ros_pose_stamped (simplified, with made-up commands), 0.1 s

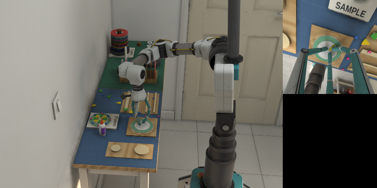R 443 13 790, -8 6 -100, -12 -99 -5, 15, tips 0 -14 200, 11 7 199, -12 7 200. Base. Camera 109 1666 2099, 16 -81 -56, -98 -20 0
pose: {position: {x: 0.4433, y: 0.0125, z: 0.7903}, orientation: {x: -0.997, y: 0.061, z: 0.041, w: 0.025}}
gripper: {position: 0.0146}
thumb: {thumb_x: 0.0000, thumb_y: -0.0144, thumb_z: 0.1998}
index: {index_x: 0.0115, index_y: 0.0068, index_z: 0.1988}
middle: {middle_x: -0.0116, middle_y: 0.0067, middle_z: 0.1998}
base: {forward: 0.0000, left: 0.0000, turn_left: 0.000}

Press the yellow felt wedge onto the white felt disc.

pose: {position: {x: 0.4430, y: 0.0124, z: 0.7962}, orientation: {x: -0.997, y: 0.061, z: 0.043, w: 0.025}}
gripper: {position: 0.0155}
thumb: {thumb_x: 0.0000, thumb_y: -0.0143, thumb_z: 0.1999}
index: {index_x: 0.0119, index_y: 0.0071, index_z: 0.1995}
middle: {middle_x: -0.0119, middle_y: 0.0070, middle_z: 0.1999}
base: {forward: -0.0001, left: 0.0000, turn_left: 0.000}
